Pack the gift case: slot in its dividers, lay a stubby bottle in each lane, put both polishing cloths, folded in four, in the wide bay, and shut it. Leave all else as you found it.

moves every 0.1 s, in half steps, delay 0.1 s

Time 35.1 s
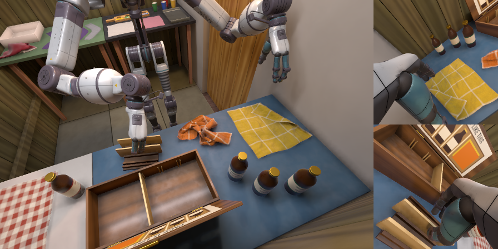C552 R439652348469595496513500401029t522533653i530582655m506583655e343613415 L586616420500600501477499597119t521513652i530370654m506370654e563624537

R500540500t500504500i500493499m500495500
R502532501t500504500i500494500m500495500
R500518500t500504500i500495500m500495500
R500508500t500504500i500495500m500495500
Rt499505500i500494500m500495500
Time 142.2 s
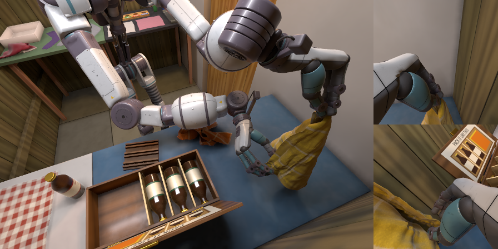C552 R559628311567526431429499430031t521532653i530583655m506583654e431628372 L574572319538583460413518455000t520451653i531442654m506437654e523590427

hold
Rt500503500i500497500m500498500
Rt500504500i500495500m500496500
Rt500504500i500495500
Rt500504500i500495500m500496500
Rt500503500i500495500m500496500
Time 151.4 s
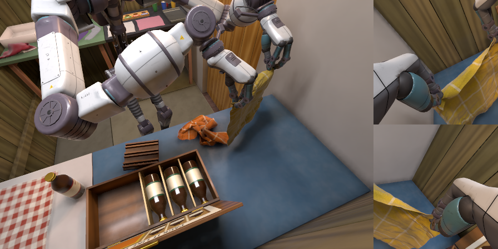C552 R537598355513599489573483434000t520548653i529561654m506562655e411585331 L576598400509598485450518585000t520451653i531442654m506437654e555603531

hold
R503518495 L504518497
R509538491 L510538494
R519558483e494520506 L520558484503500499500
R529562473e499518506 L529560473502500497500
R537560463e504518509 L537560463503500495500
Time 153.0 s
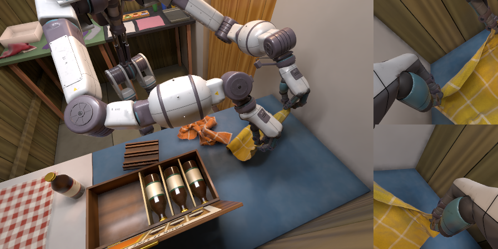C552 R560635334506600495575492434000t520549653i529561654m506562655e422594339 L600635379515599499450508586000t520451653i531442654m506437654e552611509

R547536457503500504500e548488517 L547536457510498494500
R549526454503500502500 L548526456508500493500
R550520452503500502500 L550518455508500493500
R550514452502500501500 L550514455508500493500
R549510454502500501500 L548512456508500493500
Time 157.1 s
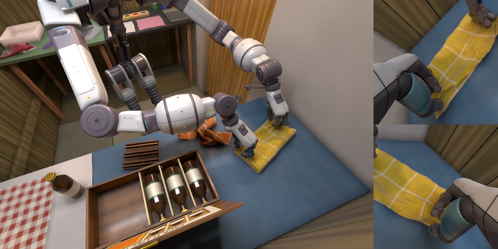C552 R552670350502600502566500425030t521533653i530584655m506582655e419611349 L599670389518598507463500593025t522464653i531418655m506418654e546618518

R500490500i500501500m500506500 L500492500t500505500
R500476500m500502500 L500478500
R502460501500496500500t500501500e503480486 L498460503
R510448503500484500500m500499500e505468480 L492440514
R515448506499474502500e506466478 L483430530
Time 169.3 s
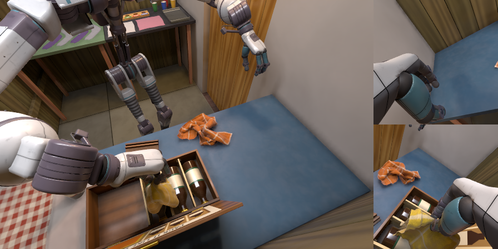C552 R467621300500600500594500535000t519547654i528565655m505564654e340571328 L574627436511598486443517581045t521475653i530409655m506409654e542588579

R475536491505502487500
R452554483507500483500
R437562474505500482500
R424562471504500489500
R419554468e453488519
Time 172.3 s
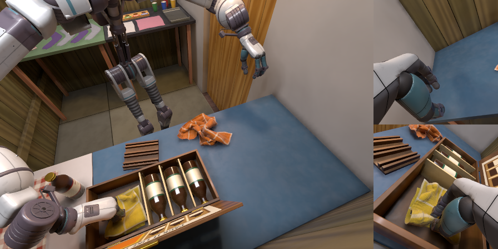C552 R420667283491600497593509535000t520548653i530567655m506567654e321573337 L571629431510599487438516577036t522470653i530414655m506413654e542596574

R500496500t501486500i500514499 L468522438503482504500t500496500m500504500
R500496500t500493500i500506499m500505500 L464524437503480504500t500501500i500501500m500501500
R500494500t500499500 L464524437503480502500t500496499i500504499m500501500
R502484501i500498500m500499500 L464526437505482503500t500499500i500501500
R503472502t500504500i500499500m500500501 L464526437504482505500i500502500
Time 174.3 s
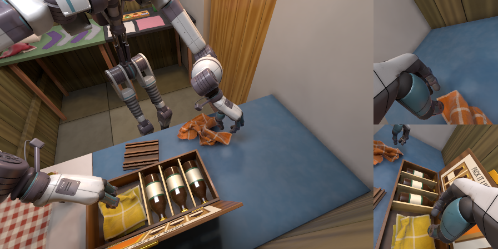C552 R429627287499600500600501494022t522537653i530579654m506579654e308555342 L537659370500600501405500531026t521465653i530419655m506419654e521639488

hold
hold
R500500500 L500500500
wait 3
L499500497
hold
L500500500
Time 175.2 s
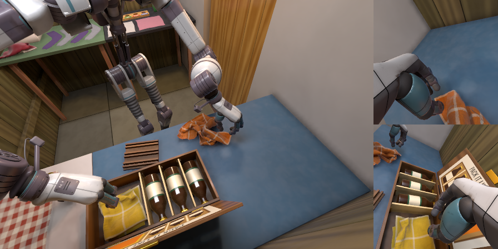C552 R429627287499600500600501492022t522537653i530579654m506579654e307554342 L536659370500600501405500531026t521465653i530419655m506419654e520640487

hold
hold
L502516505500504500500
L504532509500508500500
L501546507500510500500
L496546503499508502500
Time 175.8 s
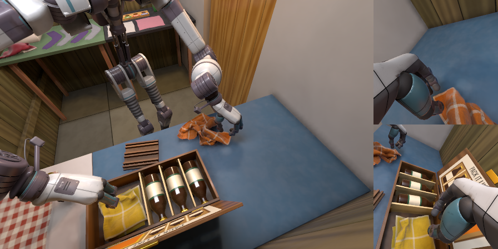C552 R429627287499600500600501492022t522537653i530579654m506579654e307554342 L537664371500600501406500534026t521465653i530419655m506419654e520640490

L494542499
L497534498e496504507
L497526498
L498520499
L499516502
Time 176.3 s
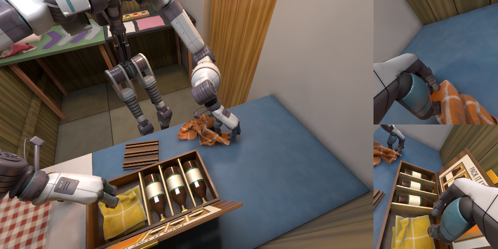C552 R429627287500600500600500492022t522537653i530579654m506579654e307554342 L536672371500600500407499537026t520465653i530419655m506419654e518642493

hold
L502516501501500498500t501501500
hold
Lt501498500i500501500m500501500
L500512500t501496500i500504500m500504500
L500510500
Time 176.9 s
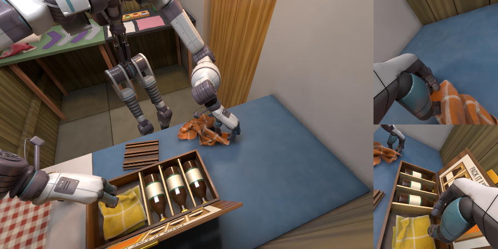C552 R429627288499600500600501492022t522537653i530579654m506579654e307554342 L536672371499600500407499537025t521465653i530419654m506419654e518642493

L502508501t501496500i500505500m500504500
Lt501495500i500505500m500504500
L502506501i500505500m500504500
Lt500494500i500505500m500504500
Lt500494500i500505500m500504500
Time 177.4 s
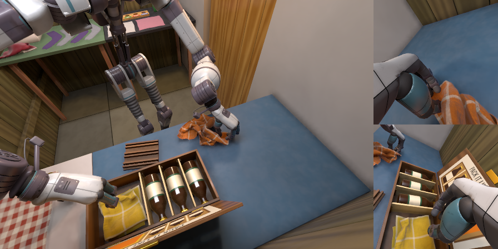C552 R429627287499600500600501492022t522537653i530579654m506579654e307554342 L536672371499600500407499537016t521462654i530426655m506425654e518642493

L500508500t500493499i500505500m500504500
Lt500492499i500505500m500504500
Lt501492499i500506500m500504500
Li500506499m500504500
Lt501493499i500506499m500505500
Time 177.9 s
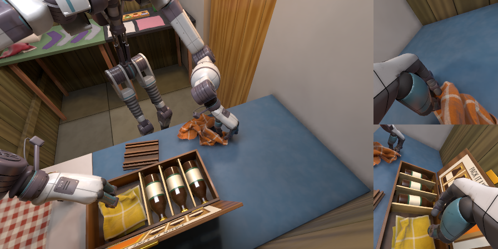C552 R429627287500600500600500492022t522537653i530579654m506579654e307554342 L535672371499600500407499537005t521457654i530433655m506431654e518642493

Lt500493499i500505499m500505500
Lm500505500
L502510501t500493499m500504500
Lt500496499i500501500m499500500
Lt502485496i499509497m500503498
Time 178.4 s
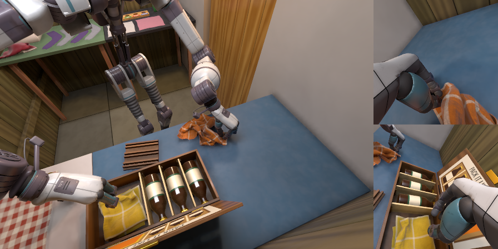C552 R429627287500600500600500492022t522537653i530579654m506579654e307554342 L535672371500600500407499537000t521454654i530437655m506438655e518642493

L502508501t503475491i499516493m501507496
Lt504467486i498521490m501510495
Lt504467486
hold
L502508501i496520491
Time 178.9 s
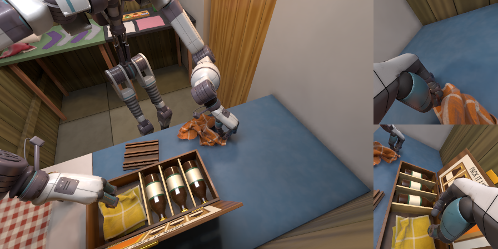C552 R429627287500600500600500492022t522537653i530579654m506579654e307554342 L536672371500600500407499537000t521452654i532438655m505440653e518642493

hold
hold
R514500508504504497500t500497500i500504501m500504501 L502492501
R527498517508510493500t500493499i500507500m500507500 L502474501
R543496529514516487500t500490500i500510500m500510500 L504448497500502500500
R555494537519522486500t500491500i500509500m500508500 L505430496500504500500
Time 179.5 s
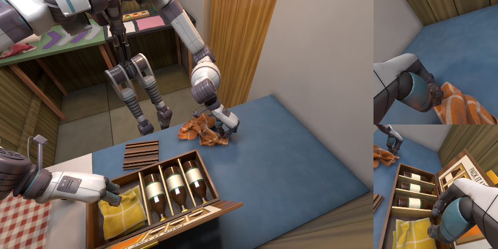C552 R432627289502600503599499489028t521534653i530582655m506582655e308555342 L536670371500600500407500537000t520450653i532440654m505439654e518642493

R558496544522524485500 L508418493500508500500e531474478
R561498546523526483500 L515414490500510500500e536468477
R562498544521526482500m500501500 L521414487500514500500e537464475
R563496547521524482500 L523416483502518501500t502501501i498497500m501496501
R561496546524524481500 L527416481502520501500
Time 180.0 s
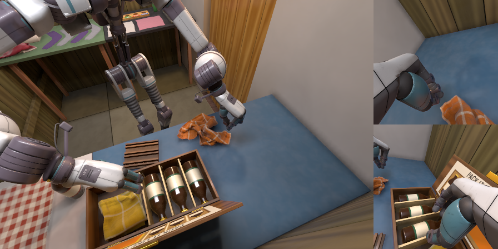C552 R448625301519596520593489466045t521525653i530591655m506590654e310558341 L539648368500600500410500544000t519446652i532440654m505441653e526635487

R561496546524526481500 L527416481500520500500t503497499i498501499m501498500
R561496546521526482500 L527416481500518500500t503491497i499507497m500501499
R562498549521526482500e516516493 L527418481500520500500t503494497i499506497m500501499e537454475
R562498549523526483500 L528418479500520500500t502497499i500503499m499500500e537450475
R562496549523524483500 L528416479500520500500t501502500i500500499m499498501
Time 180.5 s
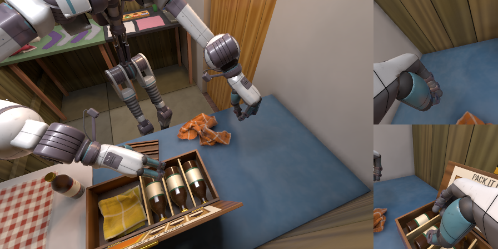C552 R466623314540586532580484442045t521525653i530591655m506591654e314563339 L546626363500600501420500560000t519446652i530436655m506438654e535624480

R562498549523524483500 L525416480500520500500i501500500
R562498549523526483500 L525418480500520500500
R562498549521526482500 L527416481500518500500m500499500
R562498549521526482500 L527416481500518500500
R563498551524526481500 L527418481498520499500
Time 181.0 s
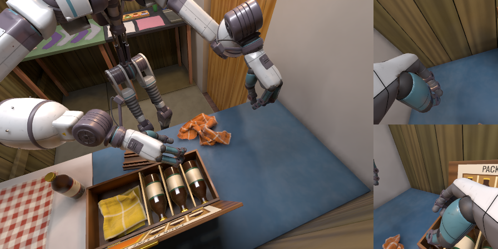C552 R484622327560571537562488423045t521525653i530591655m506591654e321576338 L553603357500600501432499574000t519448652i531435655m505436655e543610472

R562498549523526483500 L527418481498520499500
R560498548520526484500 L526422482499518502500i499501500
R556498543519524483500e553612541 L523430483499516502500m501501500
R545500534517518486500e546588537 L518448489500512500500e515460485
R532498525512514491500e535564531 L511464492498508499500e511470492
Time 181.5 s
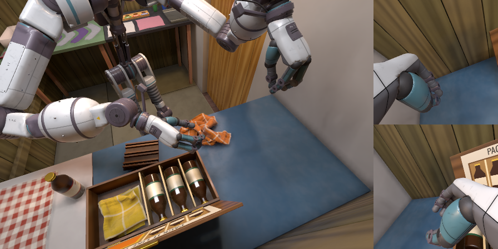C552 R501620340578552533541496409045t521525653i530591655m506591654e333606346 L560582352500600501446499584000t519448652i531436655m505436654e549596464

R517496514e521536519 L506480494498504499500
L501498498
hold
hold
R499500497 L494520506500496500500
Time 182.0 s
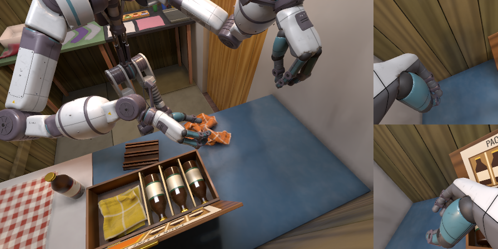C552 R505620343582547531535500406045t521525653i530591655m506591654e338614350 L562577351500600500450500586000t519448652i531436655m506436655e550593463

R497502496 L487544511500490500500t501507501i501494501m500494500
R495502493 L480570519500484500500t501519501i502481501m500485500
R493500492 L474584522500480500500t501526501i501477501m500480500
R494500490 L471596523500478500500i499482500m500486499
R492500489 L468600524500478500500t501512500i498488499m500486500
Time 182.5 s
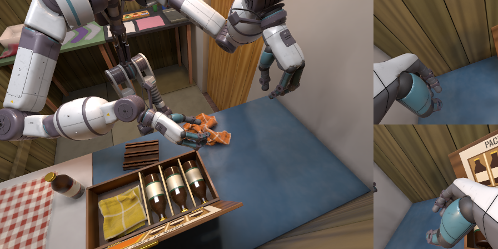C552 R504620342582547531535500406045t521525653i530591655m506591654e337613350 L558590355500600500440500580021t520464653i532421656m506423654e547602468

R492498486 L469602526502478501500t501504500
R490500485 L469604526502478501500
R489500482 L468600524500478500500i500499500e470554538
R489502482 L468602524500478500500t500499500i500501500e468552537
R490500485 L470602525500476500500e464552535
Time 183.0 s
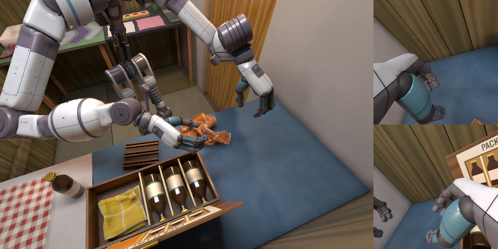C552 R502620338582547531535500406045t521525653i530591655m506591654e334610349 L549617362500600500425500566045t521475653i530409655m506410654e539619478

R490502485 L469604526502476501500
R492500486 L469600526502478501500
R492500489 L468600524500478500500
R494500490 L468598524500478500500e458542529
R496500491 L471590523500480500500
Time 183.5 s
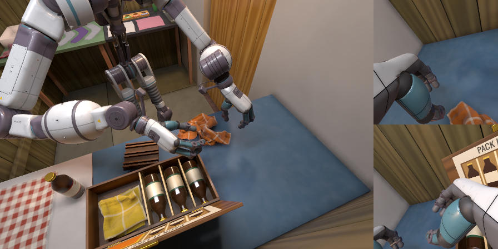C552 R500620334582547531536500407045t521525653i530591655m506591654e331607348 L541645368500600500413500548044t521474653i530410655m506409654e528634488

R497500494 L479572518500484500500
R496502495 L486552513502490501500
L494524506501494498500
hold
L500502500500500500500
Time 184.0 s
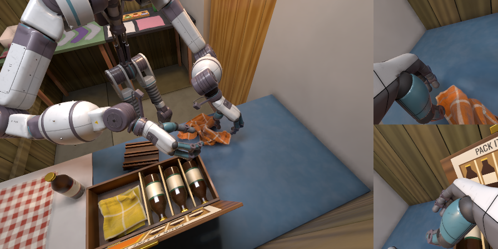C552 R499620333582547531535500406045t521525653i530591655m506591654e330606348 L536661373500600500407500537044t521474653i530410655m506409654e520640492

L500500500
L499502502
L498512503500506500500
L496526503500512500500
L495536502500512500500
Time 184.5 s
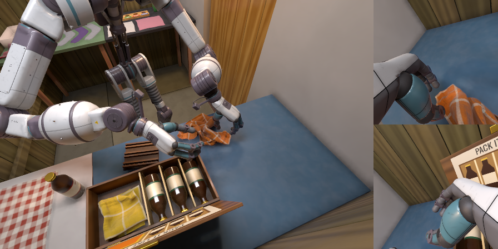C552 R499620333582547531535500406045t521525653i530591655m506591654e330606348 L536662373500600500408500538044t521474653i530410655m506409654e520641493

L492536498500510500500e501502514
L492532493
L496524491
L497522494
L499518497
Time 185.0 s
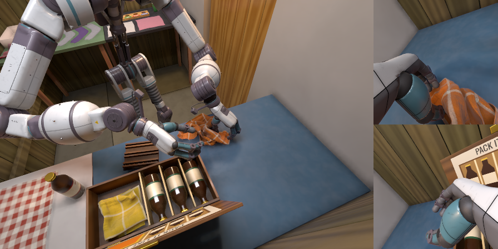C552 R499620333582547531535500406045t521525653i530591655m506591654e330606348 L534671372500600501411500545044t521474653i530410655m506409654e519642496

L500510500
Lt501500500
hold
Li499500500
Lt501499501i500502500m500502500
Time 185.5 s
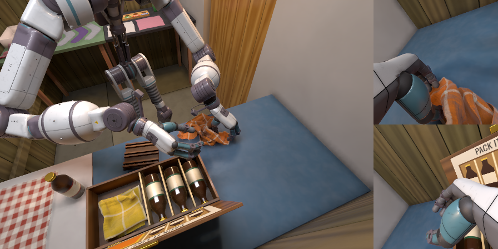C552 R499620333582547531535500406045t521525653i530591655m506591654e330606348 L534672372500600500410500545044t521475653i530410655m506409654e519642496

Lt501496500i500505500m500505500
L499508502
Lt501495500i500506500m500505500
L500508500i500506500m500505500
Lt500496500i500506500m500505500
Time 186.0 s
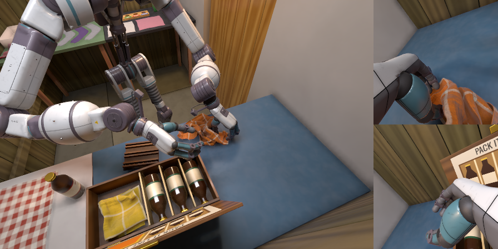C552 R499620333582547531535500406045t521525653i530591655m506591654e330606348 L534672372500600500411499545037t521472653i530415655m506415654e519642496

Lt500495500i500506500m500505500
Lt500495500i500506500m500505500
Lt501494500i500506500m500505500
Lt501494500i500506500m500505500
Lt501494500i500506500m500505500
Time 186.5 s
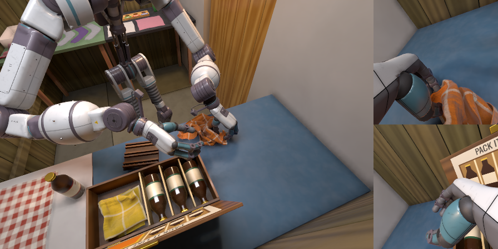C552 R499620333582547531535500406045t521525653i530591655m506591654e330606348 L534672372500600500411499545024t521468653i530424655m506423654e519642496

Lt500494500i500507500m500505500
Lt500494500i500507500m500505500
L502508501t500493500i500507500m500505500
Lt500493499i500507499m500505500
L500508500t500493500i500508499m500505500
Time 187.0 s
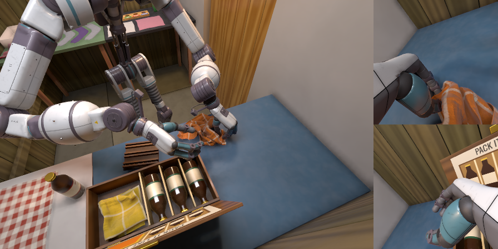C552 R499620333582547531535500406045t521525653i530591655m506591654e330606348 L534672372500600500410500545009t521461654i530433656m506430655e519642496

Lt500493500m500505500
Lm500505500
Lm500505500
Lt502486496i499507497m500504498
L502510501t503475491i499515494m501507496
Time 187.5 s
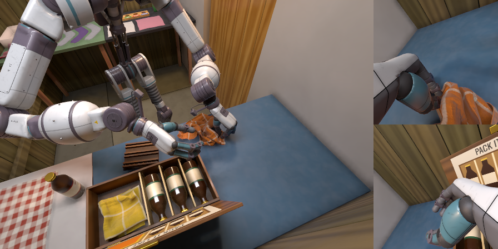C552 R498620333582547531535500406045t521525653i530591655m506591654e330606348 L534672372500600500411499545000t520457654i530438655m506437655e519642496

Lt505466486i498521491m501509494
hold
L503508499
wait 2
L502492501
L502474501
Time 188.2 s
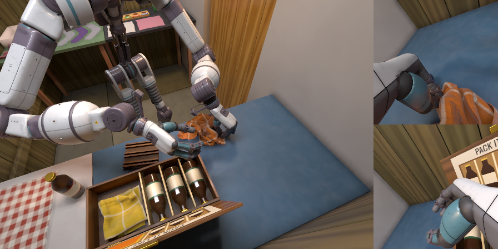C552 R499620333582547531535500406045t521525653i530591655m506591654e330606348 L534672372499600500411499545000t521455654i531440654m506439653e519642496

L501452498
L501440498
L504434497e519482479
L507434495e523478476
L510444494
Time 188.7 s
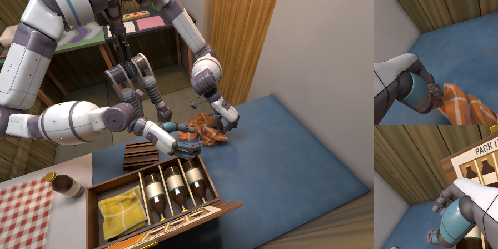C552 R499619333582547531535500406045t521525653i530591655m506591654e330606348 L534660372500600500411500545000t521455654i531440654m506439653e521640493

L507462495
L504482497
hold
hold
hold
